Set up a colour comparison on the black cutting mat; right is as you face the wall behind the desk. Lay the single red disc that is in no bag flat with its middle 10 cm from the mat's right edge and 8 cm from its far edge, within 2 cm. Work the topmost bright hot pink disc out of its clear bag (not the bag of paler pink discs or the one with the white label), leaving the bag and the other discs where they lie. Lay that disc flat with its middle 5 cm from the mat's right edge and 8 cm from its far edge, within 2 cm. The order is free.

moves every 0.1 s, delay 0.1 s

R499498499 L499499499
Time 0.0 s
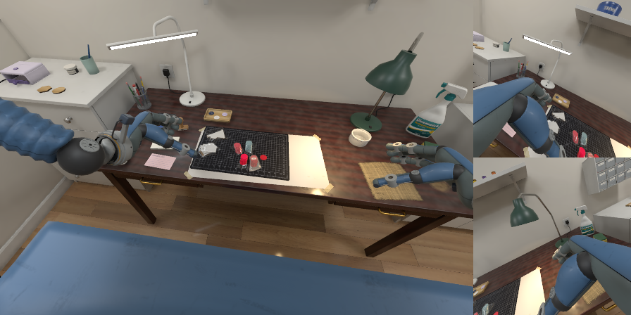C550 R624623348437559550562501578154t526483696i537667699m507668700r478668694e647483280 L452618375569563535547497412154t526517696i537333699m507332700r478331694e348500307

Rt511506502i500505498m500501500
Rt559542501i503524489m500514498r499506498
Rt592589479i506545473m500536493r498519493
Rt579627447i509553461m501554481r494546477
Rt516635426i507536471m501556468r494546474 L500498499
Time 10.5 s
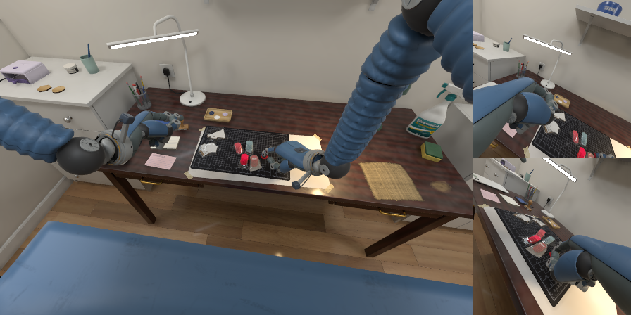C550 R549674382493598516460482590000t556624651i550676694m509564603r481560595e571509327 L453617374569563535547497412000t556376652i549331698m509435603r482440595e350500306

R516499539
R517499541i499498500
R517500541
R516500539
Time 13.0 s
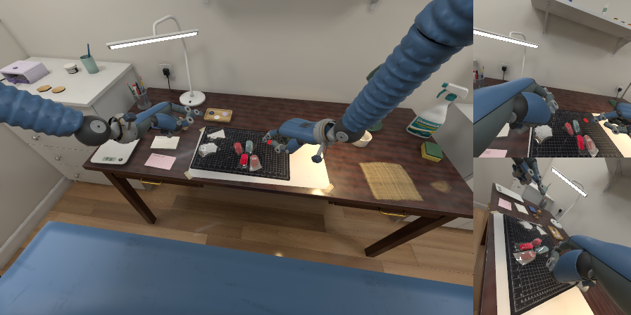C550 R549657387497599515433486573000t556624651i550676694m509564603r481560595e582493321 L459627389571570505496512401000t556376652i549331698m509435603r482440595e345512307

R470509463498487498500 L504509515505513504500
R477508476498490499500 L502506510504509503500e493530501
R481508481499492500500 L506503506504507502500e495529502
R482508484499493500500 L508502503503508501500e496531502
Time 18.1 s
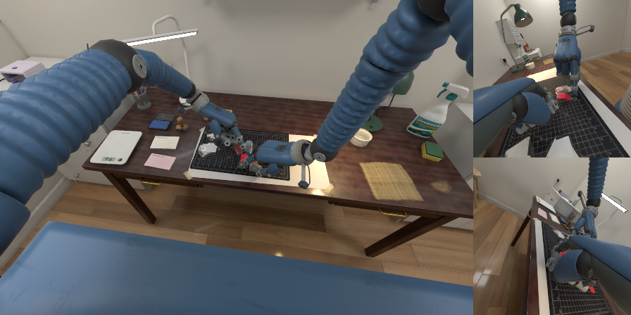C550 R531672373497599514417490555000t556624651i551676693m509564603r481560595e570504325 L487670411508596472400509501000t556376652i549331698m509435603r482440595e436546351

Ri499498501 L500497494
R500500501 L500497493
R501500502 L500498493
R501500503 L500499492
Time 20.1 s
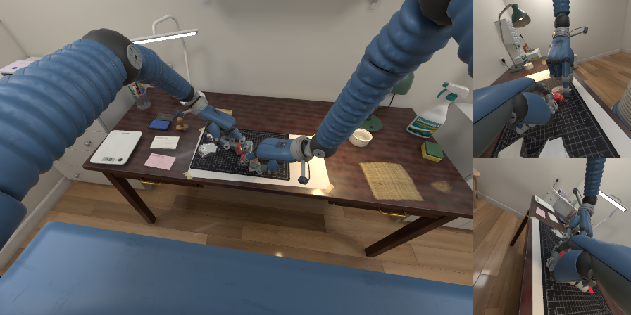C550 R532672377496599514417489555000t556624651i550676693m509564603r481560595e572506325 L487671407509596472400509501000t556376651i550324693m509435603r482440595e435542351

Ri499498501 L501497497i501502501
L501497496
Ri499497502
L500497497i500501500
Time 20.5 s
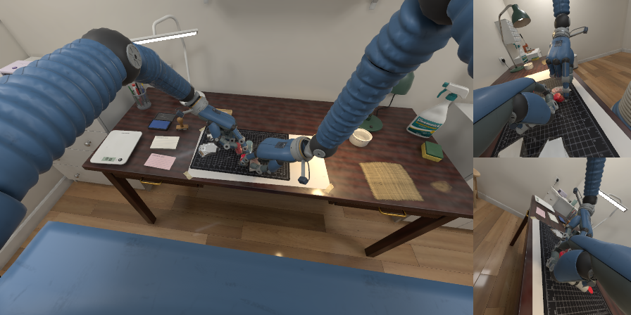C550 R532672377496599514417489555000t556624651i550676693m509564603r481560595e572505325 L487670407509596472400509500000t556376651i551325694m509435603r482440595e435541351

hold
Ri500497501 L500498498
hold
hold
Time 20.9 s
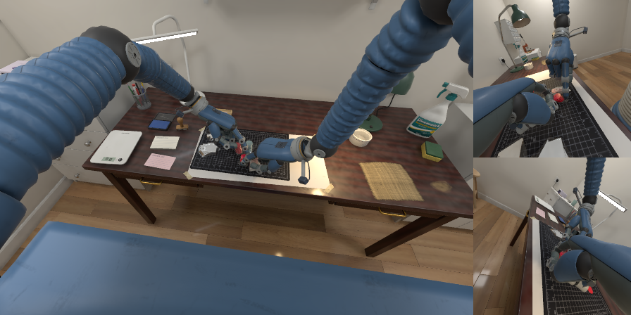C550 R532672377496599514417489555000t556624651i550675694m509564603r481560595e572505325 L487670407509596472400509501000t556376651i550325694m509435603r482440595e435541351

Li500499500
hold
Ri499498500
hold
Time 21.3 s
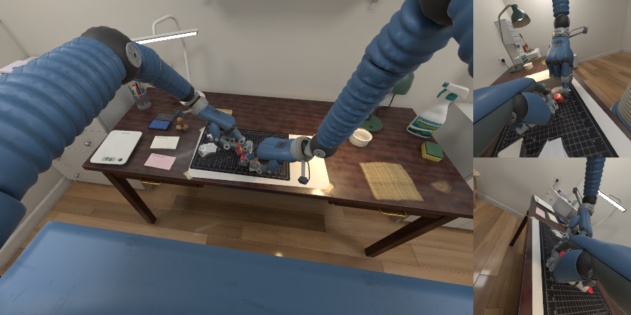C550 R532672377496599514417489555000t556624651i550675694m509564603r481560595e572505325 L487670407509596472400509501000t556376651i551324694m509435603r482440595e435541351

hold
hold
hold
Ri499498501
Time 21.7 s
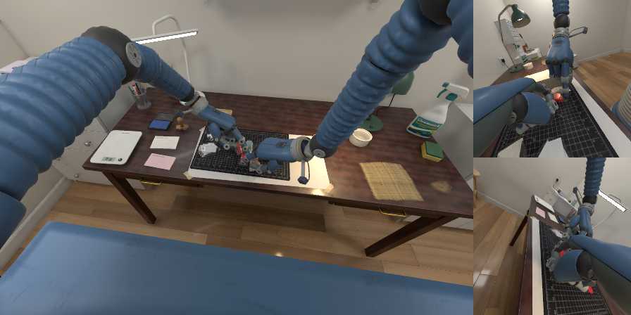C550 R532672377496599514417489555000t556624651i550676693m509564603r481560595e572505325 L487670407509596472400509501000t556376651i550324694m509435603r482440595e435541351

Li499500499
hold
hold
Ri500497502
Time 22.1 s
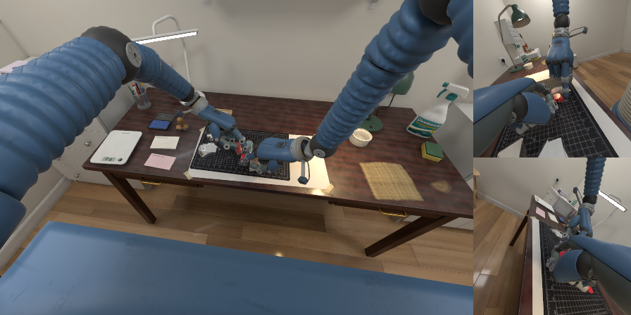C550 R532672377497599514417489555000t556624651i550676693m509564603r481560595e572505325 L487670407509596472400509501000t556376651i550324693m509435603r482440595e435541351

Li501500501
hold
hold
Ri499498500
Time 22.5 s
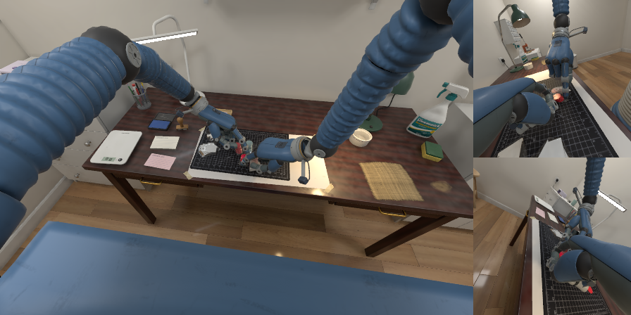C550 R532672377496599514417489555000t556624651i550675694m509564603r481560595e572505325 L487670407508596472400509501000t556376651i550324693m509435603r482440595e435541351

hold
Li500501500
hold
hold
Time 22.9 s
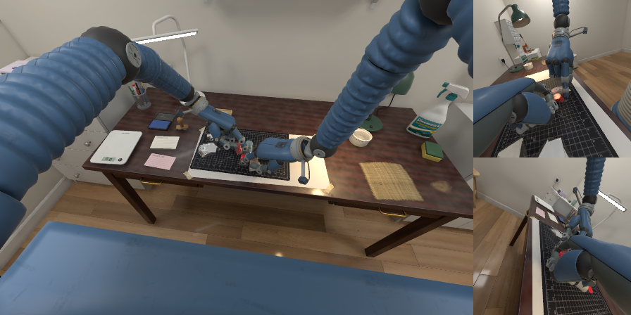C550 R532672377496599514417489555000t556624651i550675693m509564603r481560595e572505325 L487670407509596472400509501000t556376651i550324693m509435603r482440595e435541351

hold
Li499500500
hold
hold
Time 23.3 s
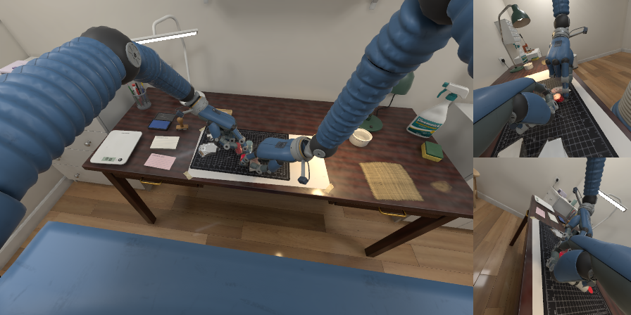C550 R532672377496599514417489555000t556624651i550676693m509564603r481560595e572505325 L487670407509596472400509501000t556376651i550324693m509435603r482440595e435541351

Ri500498501
Li501500500
hold
hold
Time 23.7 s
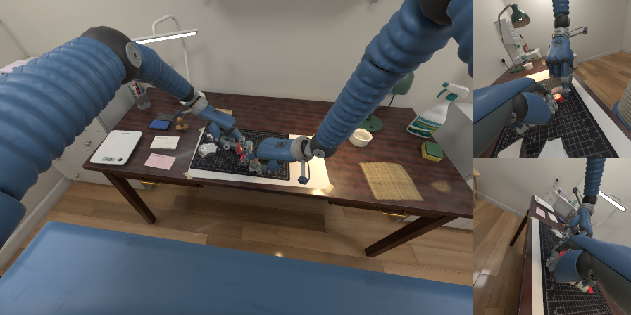C550 R532672377496599514417489555000t556624651i550676693m509564603r481560595e572505325 L487670407509596472400509501000t556376651i550324693m509435603r482440595e435541351

hold
hold
hold
hold
hold
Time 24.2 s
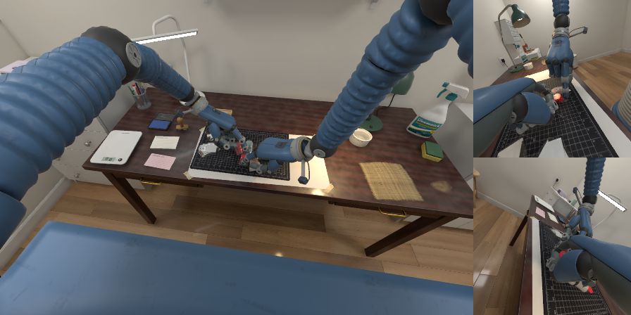C550 R532672377496599514417489555000t556624651i550676693m509564603r481560595e572505325 L487670407509596472400509501000t556376651i550324693m509435603r482440595e435541351

Ri499498501
hold
hold
hold
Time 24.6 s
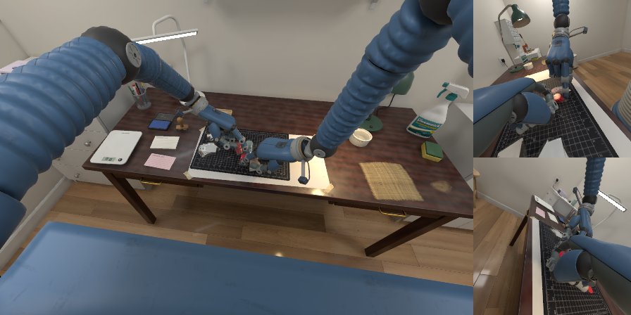C550 R532672377496599514417489555000t556624651i550676693m509564603r481560595e572505325 L487670407509596472400509501000t556376651i550324693m509435603r482440595e435541351

hold
hold
Li499500500
hold
hold
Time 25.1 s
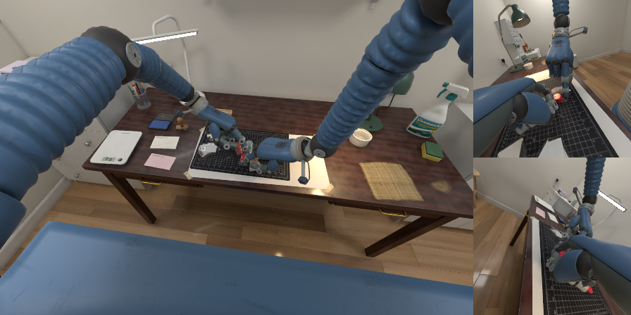C550 R532672377496599514417489555000t556624651i550676693m509564603r481560595e572505325 L487670407509596472400509501000t556376651i550324693m509435603r482440595e435541351

hold
Ri500498501 Li501500500
hold
hold
hold
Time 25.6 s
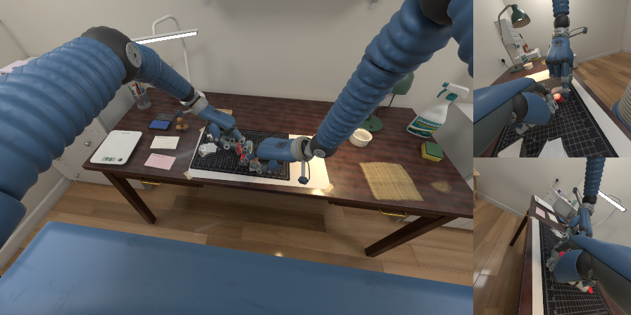C550 R532672377496599514417489555000t556624651i550676694m509564603r481560595e572505325 L487670407509596472400509501000t556376651i550324693m509435603r482440595e435541351

hold
hold
hold
L500497500
L500497502
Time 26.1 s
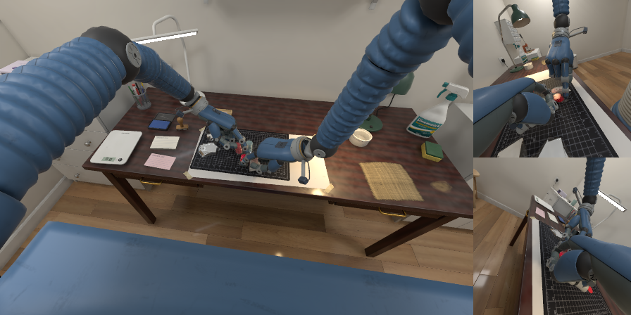C550 R532672377496599514417489555000t556624651i550675694m509564603r481560595e572505325 L487670407509596472400509501000t556376651i550324693m509435603r482440595e435541351

L500497505
L500497506
Ri499499500 L499496506
L499496505
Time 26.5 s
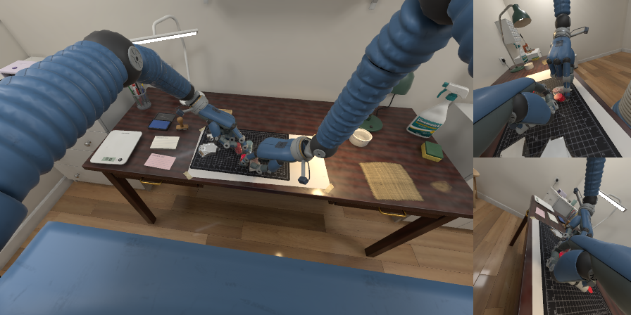C550 R532672377496599514417489555000t556624651i550675693m509564603r481560595e572505325 L487670409508596472400509501000t556376651i550324693m509435603r482440595e435543351

L499498504
L499501501
L498504500
L498505498
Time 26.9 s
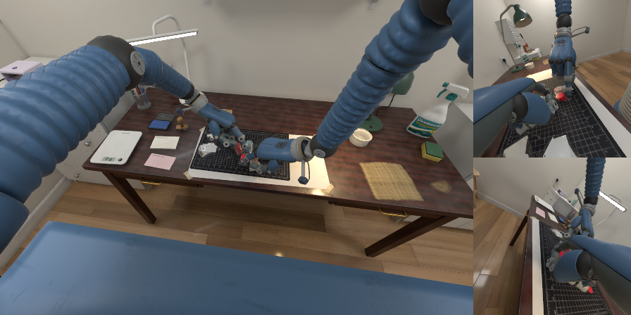C550 R532672377496599514417489555000t556624651i550676693m509564603r481560595e572505325 L486670410508596472400509501000t556376651i550324693m509435603r482440595e435545351

Ri500498501 L498504496
L499501495
L499499493
L499498493
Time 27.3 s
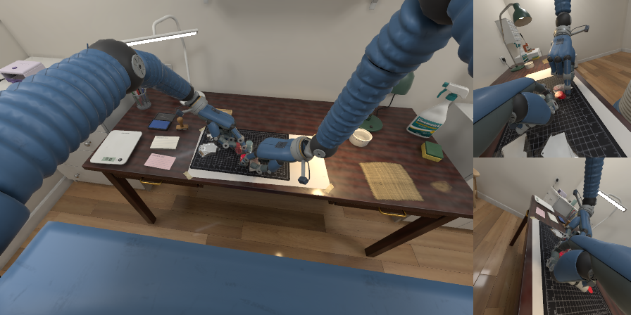C550 R532672377496599514417489555000t556624651i550676693m509564603r481560595e572505325 L485672409509596472400509501000t556376651i550324693m509435603r482440595e435546351

L499498492
L499498492
L500498492
L500498492e499506499
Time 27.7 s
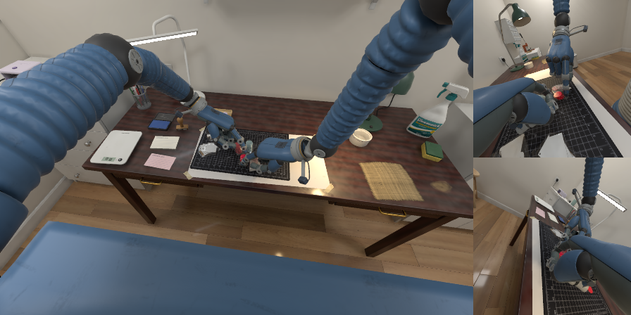C550 R532672377496599514417489555000t556624651i550676693m509564603r481560595e572505325 L485672408509596472400509500000t556376651i550324693m509435603r482440595e434543351

Le498509499
hold
hold
hold
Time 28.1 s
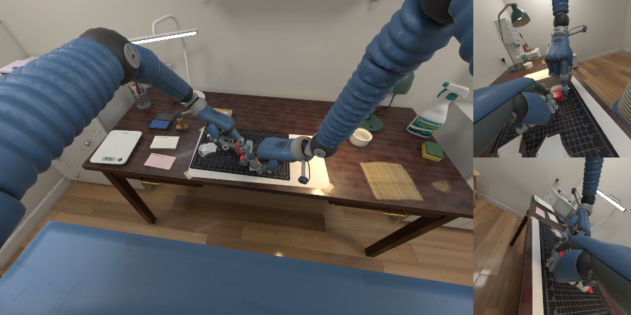C550 R532672377496599514417489555000t556624651i550676693m509564603r481560595e572505325 L485671407508596473400509500000t556376651i550324693m509435603r482440595e433542351

hold
hold
hold
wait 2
Li500501500
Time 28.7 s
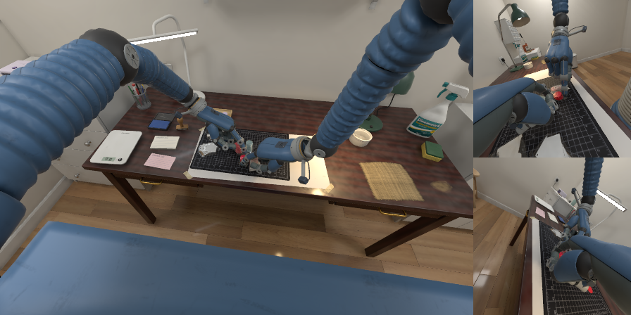C550 R532672377496599514417489555000t556624651i550676693m509564603r481560595e572505325 L485672407508596472400509501000t556376651i550324693m509435603r482440595e433542351

hold
hold
Ri499498500
hold
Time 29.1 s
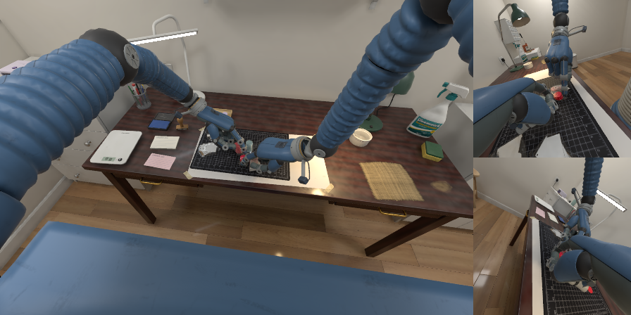C550 R532672377496599514417489555000t556624651i550676693m509564603r481560595e572505325 L485672407508596472400509501000t556376651i550325693m509435603r482440595e433542351

hold
L500500498i500499500
L500502498
Ri500498501 L500504498
